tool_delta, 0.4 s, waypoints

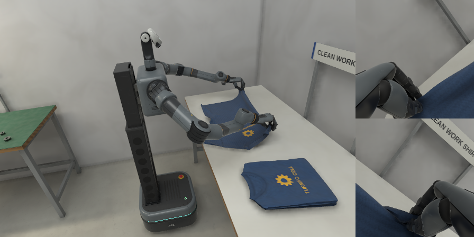R 480 748 1072, 47 88 7, 87 -48 11, 0, tips 15 36 124, 24 49 124, 6 49 125, -13 46 120. L 460 745 1659, 48 88 -2, -88 48 3, 1, tips 16 -36 124, 24 -53 125, 6 -54 126, -13 -48 121. Base. Camera 1655, -5 51 86, 99 11 0

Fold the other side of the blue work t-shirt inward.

R499503527500500500500t503522492i499489496m500493496r500500500 L496498526500500500499t503479492i499512495m500507496r499499500 B500500500
